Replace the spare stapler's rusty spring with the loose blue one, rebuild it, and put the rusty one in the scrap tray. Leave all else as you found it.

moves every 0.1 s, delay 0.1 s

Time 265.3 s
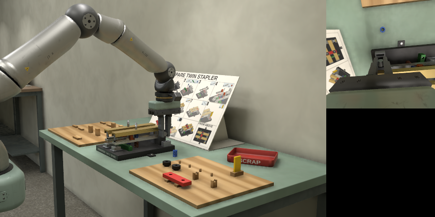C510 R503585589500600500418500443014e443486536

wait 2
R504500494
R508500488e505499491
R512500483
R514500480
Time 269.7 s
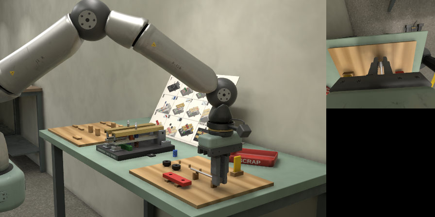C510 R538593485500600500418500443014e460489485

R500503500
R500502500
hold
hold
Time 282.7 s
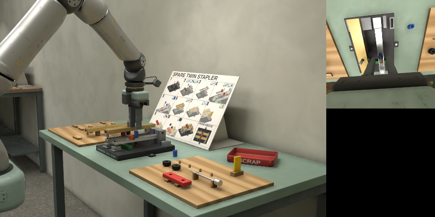C510 R478576583500600500557500418031e436470518

R501515501
R501513500
R500507499
R500502500
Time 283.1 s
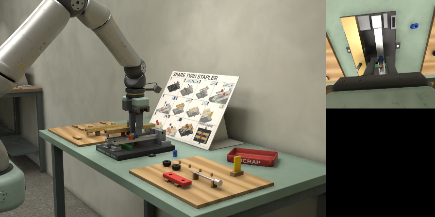C510 R478582583500600500557499418031e438472519

hold
R500500500500500500469
hold
hold
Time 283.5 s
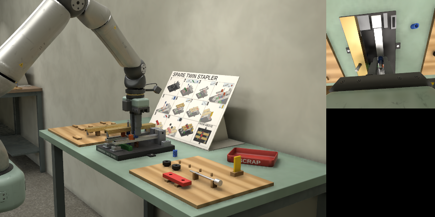C510 R478582583500600500557499418015e438472519

hold
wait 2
R500494500
R500486500
R500480500
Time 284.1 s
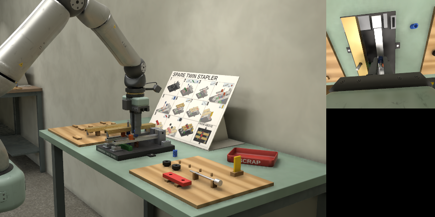C510 R478579583500600500557500418014e437471519

R500478500
R500477500
R500477500
R503479498e497495492
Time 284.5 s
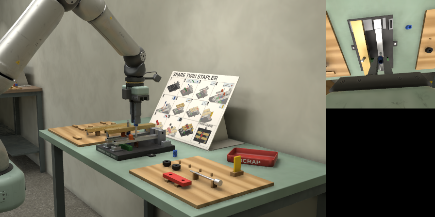C510 R478570583500600500557500418014e434469517

R508483495
R520497485
R531510477
R538516472
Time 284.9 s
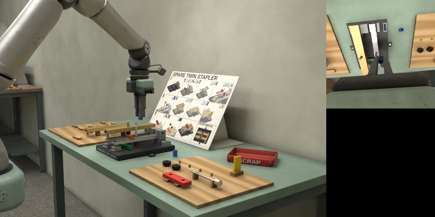C510 R486567577500600500557500418014e436469513

R539517472
R539518472
R539518471
R539517471
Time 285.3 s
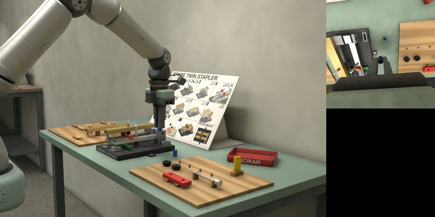C510 R501573566500600500557500418014e443473510

R539518471
R538518472
R535517474e521521488
R526518481
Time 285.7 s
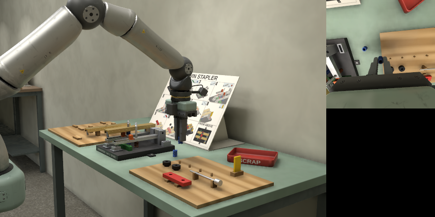C510 R518581553500600500557500418014e452481506

R517521488
R508520494
R502518498
R499513500
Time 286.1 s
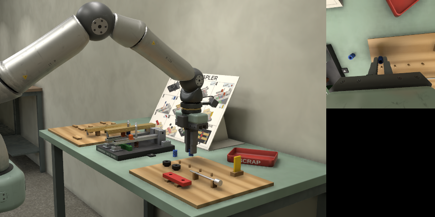C510 R525590549500600500557500418014e458488503

R499509501
R500504500
R500501500
hold
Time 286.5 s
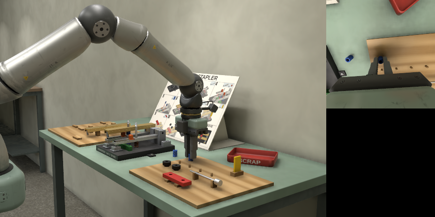C510 R524593549500600500557499418014e459490504

hold
R500500500500500500516
hold
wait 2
R500497500
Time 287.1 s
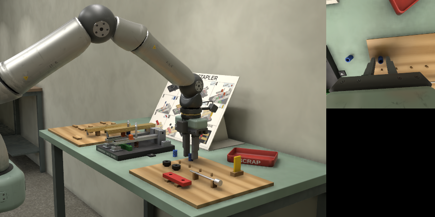C510 R524593549500600500557499418030e459490504

R499491501
R497486504500500500503
R492483509
R484483517
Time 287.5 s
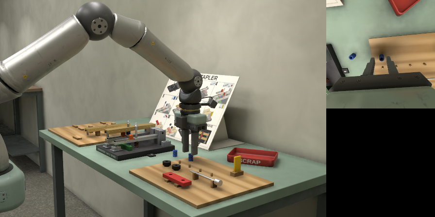C510 R523588551500600500557500418033e457487504

R475486527
R469491534
R467492536
R468492536
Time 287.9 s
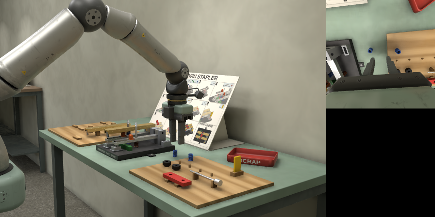C510 R510583564501600500557499418033e451481511

R467492536
R467492537e489494514
R467492536
R471494532
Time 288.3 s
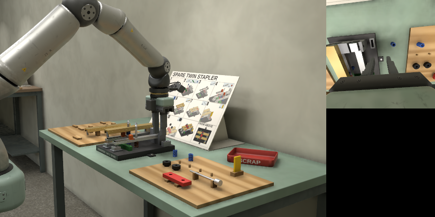C510 R496579580500600500557499418033e445478518

R474496529
R482501520
R491507510
R497510503
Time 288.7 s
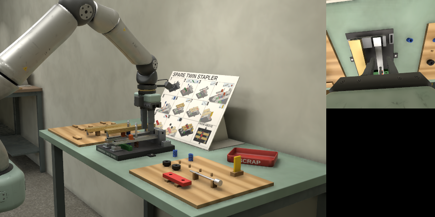C510 R488579589501600499557499418033e443478522

R499507501
R500503500
hold
hold
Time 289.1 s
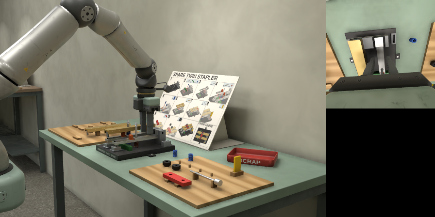C510 R487582589500600500557499418033e443479524

hold
R500505500
R500511499
R500513499
R500511500
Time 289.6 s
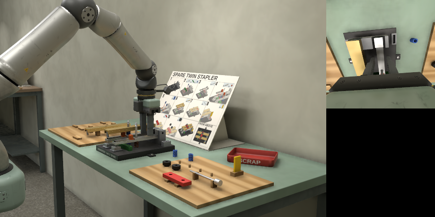C510 R487585589500600500557499418033e444480524

R500507500
hold
hold
R500499500500499500466
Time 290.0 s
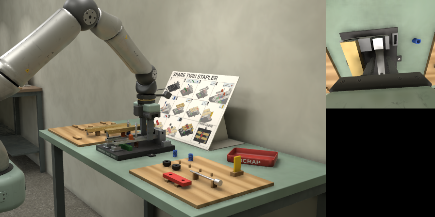C510 R487587589500600500557499418033e445481525

hold
R500500500
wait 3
R500493500
R500485500
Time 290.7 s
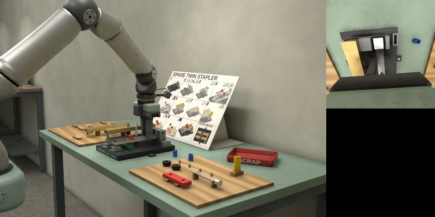C510 R487587589500600500558500418020e445481525

R500478500
R500475500
R500474500
R500474500
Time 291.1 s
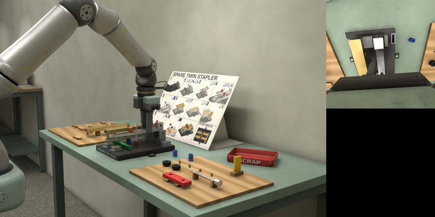C510 R487579589500600500558499418020e442478523

R500473500
R500472501
R498473504
R495477508
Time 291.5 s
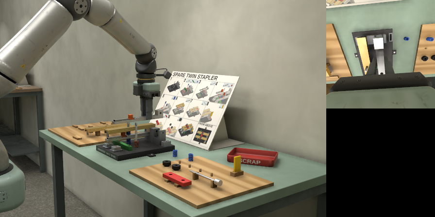C510 R487567589500600500558499418020e439474521

R488489517
R482502527e501506513
R477515535e503512520
R475522539e501515527
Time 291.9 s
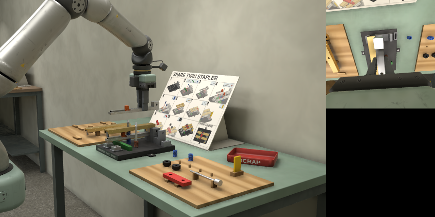C510 R482562596500600499558499418020e437474524

R474523541
R473523540
R473523540501501500500
R474523541
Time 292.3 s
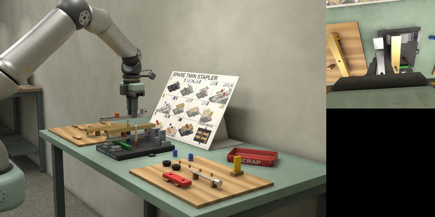C510 R471573614500600499557499418020e437481537

R474523540
R474523538
R480522530
R487522520
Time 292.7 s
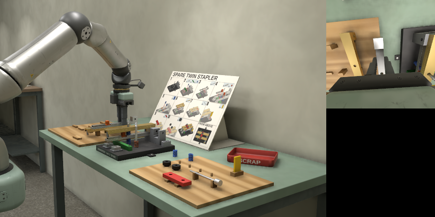C510 R458585633500600500557500418020e433494554

R494521509
R498518503
R500514500
R500509499
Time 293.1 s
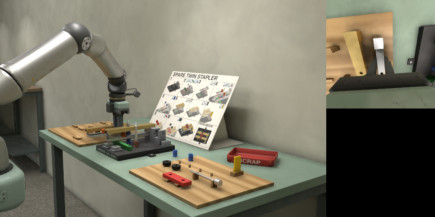C510 R456594637500600500557500418020e433499557

hold
R501500500
hold
hold
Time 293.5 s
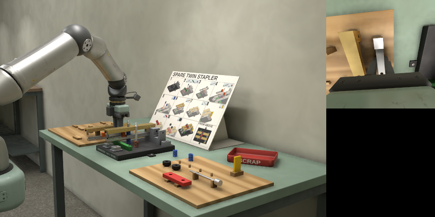C510 R456595637500600500557500418020e433499557

R500500500500500500514
hold
hold
hold
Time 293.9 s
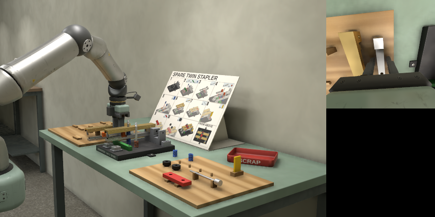C510 R456595637500600500557500418034e433500558

hold
R500494500
R500485500
R500475500
R500468499500500500497e499488491
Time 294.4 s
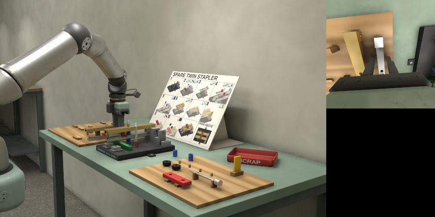C510 R456591637500600500557500418034e433498557

R501466496
R504469490
R508475479
R513480468
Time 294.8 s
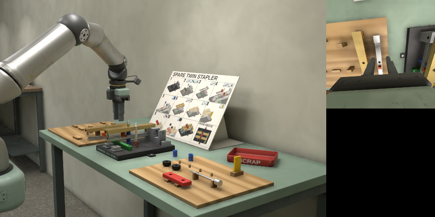C510 R458576632500600500557500418031e432489550

R516484460
R518487455
R519489452
R520489453
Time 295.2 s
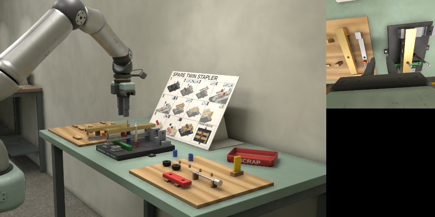C510 R466570613500600500557500418031e433477535

R519489453
R519489453e500482467
R518490455
R517494460
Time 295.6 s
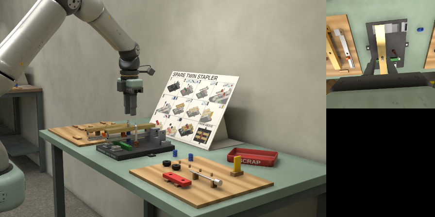C510 R473566595500600500557500418031e433471524

R512502471
R508510481
R504519490
R502525495
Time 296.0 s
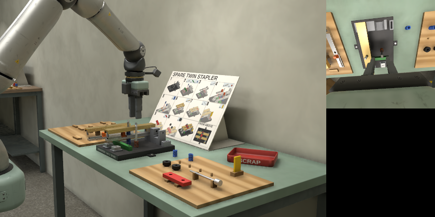C510 R478568583500600500557500418031e433468516

R500529499
R500529500
R500525500
R500519500
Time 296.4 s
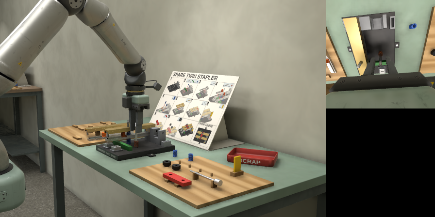C510 R478580582500600500557500418031e437471519

R500511500
R500505500
R500502500
hold
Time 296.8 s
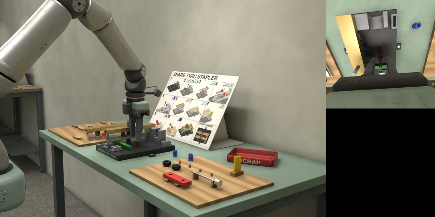C510 R478585583500600500557500418031e439473520

hold
R500506500
R500513501
R500515501
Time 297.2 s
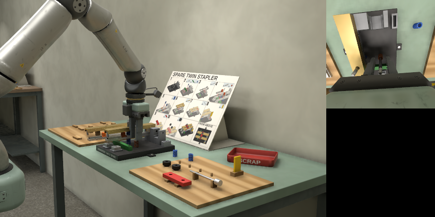C510 R478586583500600500557500418031e439474521

R500513500
R500507500
hold
hold
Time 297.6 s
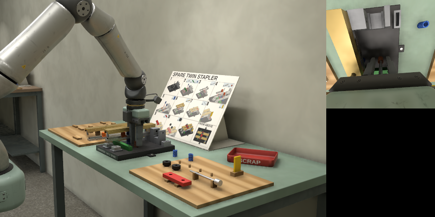C510 R478591583500600500557500418031e441476522

R500500500500500500469
hold
hold
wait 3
R500494500
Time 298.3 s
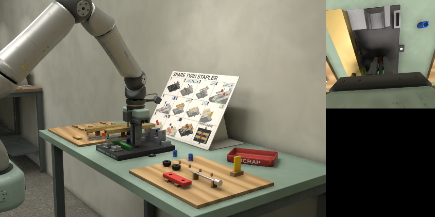C510 R478591583500600500557500418014e441476522

R500487500
R500481500
R500478500e495492491
R500476500
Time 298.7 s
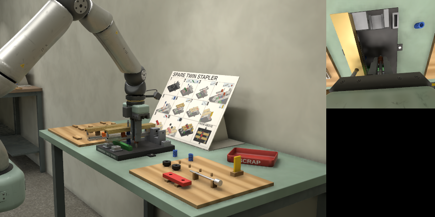C510 R478585583500600500557500418014e438473520

R500477500
R500477500
R501477500
R500476500
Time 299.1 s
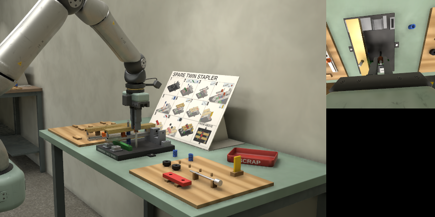C510 R478576583500600500557500418014e436470518

R501477500
R507480498500500499500
R516486496501501499500
R530496492502503497500
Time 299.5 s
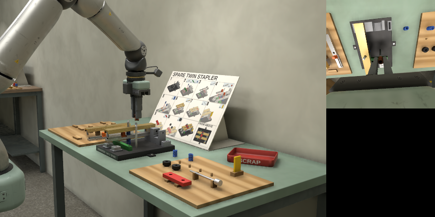C510 R479566583501600500557500418014e433467516

R543505488503504496500
R549509486503504495500
R550508485503504495500
R549508486503504494500
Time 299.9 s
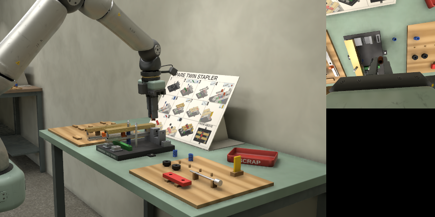C510 R496566578506600503552500415014e438471514

R549509485503504494500
R549508486503504494500e521517493
R550508486503504494500
R550508486503504494500
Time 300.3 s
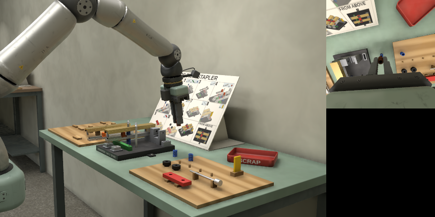C510 R521570571515599508546500411014e449480511

R549508486503504494500
R549508485503504494500
R549508486502504494500
R550508486502505494500
